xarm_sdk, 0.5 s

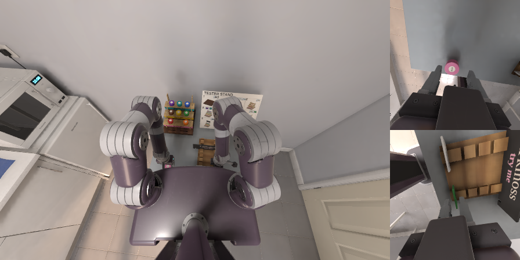R 228 -137 69, 0 0 -100, 100 -9 0, 22. L 245 178 64, 0 0 -100, -10 -100 0, 62. Base. Head 0 60. Camera 9 0 923, 50 0 -87, 0 -100 0
right.set_servo_cartesian([227.7, -136.6, 69.0, 180.0, -0.1, 84.5])
right.set_gripper_position(203)
left.set_servo_cartesian([244.6, 178.5, 64.2, -179.8, 0.0, -5.6])
left.set_gripper_position(564)
base.move(0.0, 0.0, 0.0)
head.move(0.0, 60.0)

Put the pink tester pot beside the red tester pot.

right.set_servo_cartesian([227.4, -136.6, 69.1, 179.9, -0.1, 84.5])
left.set_servo_cartesian([241.5, 179.8, 56.1, -179.8, 0.1, -5.6])
base.move(0.2, -0.1, 0.0)
